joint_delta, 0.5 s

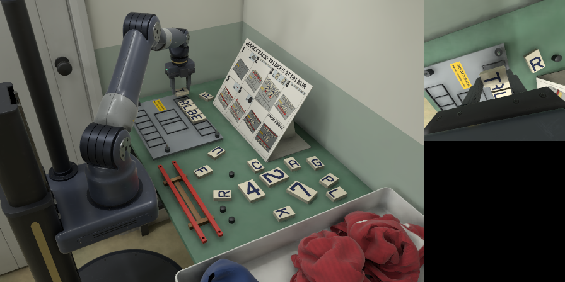R joints -47 60 51 0 69 -42, 469 444 69, 0 0 -100, 100 -1 0, 55. Torso joints 480. Base. Camera -82 -910 925, 36 70 -61, 89 -46 0

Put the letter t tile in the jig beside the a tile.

R503515501500485502490 B500500500
